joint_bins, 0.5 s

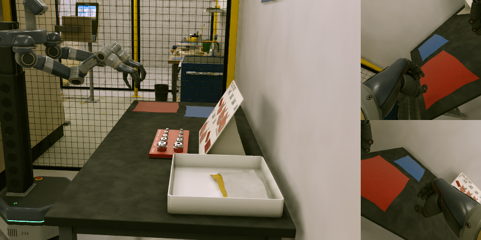R joints -34 69 55 82 -32 -78 -33, 663 -175 163, 21 2 -98, 98 7 21, 22, tips 15 29 124, 21 65 125, 4 65 125, -13 66 122, -27 68 110. L joints 16 80 -69 75 37 -75 50, 663 37 163, 21 -1 -98, -98 7 -21, 23, tips 15 -28 124, 21 -65 126, 4 -66 125, -13 -66 122, -28 -68 109. Torso joints 536. Base. Camera 995 -2240 554, -3 96 -27, 100 4 2

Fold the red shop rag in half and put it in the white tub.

129 127 127 109 124 138 140 35 128 131 128 128 125 128 128 124 128 128 124 128 128 123 128 130 123 128 115 131 138 117 22 128 120 128 128 133 128 128 132 128 128 132 128 129 131 127 128 128 128 128
